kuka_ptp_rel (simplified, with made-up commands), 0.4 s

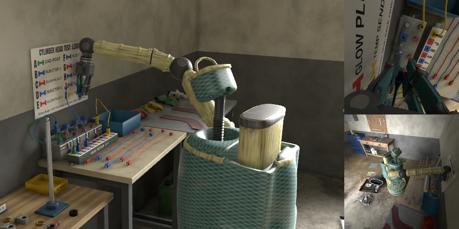R joints 135 17 55 59 -38 -92 -70, 867 -83 1075, 3 17 -99, -98 -20 -6, 15. Torso joints 318. Base. Camera -655 1433 1561, 52 -81 -27, -84 -55 2

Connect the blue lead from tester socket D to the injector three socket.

PTP_REL {A1 -3.29, A2 1.00, A3 -0.23, A4 5.61, A5 -1.65, A6 6.78, A7 1.93}
GRIP(0.1)
